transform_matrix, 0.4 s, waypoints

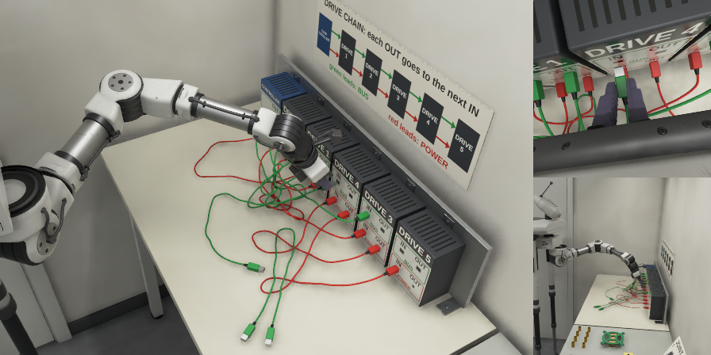R 903 21 116, 50 2 -86, 5 -100 1, 14. Base. Camera 337 -820 1053, 32 66 -68, 90 -43 1
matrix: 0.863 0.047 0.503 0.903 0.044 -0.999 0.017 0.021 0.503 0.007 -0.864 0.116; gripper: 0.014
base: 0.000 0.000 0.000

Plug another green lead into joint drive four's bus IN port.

matrix: 0.864 0.046 0.501 0.918 0.040 -0.999 0.023 0.020 0.502 0.000 -0.865 0.115; gripper: 0.007
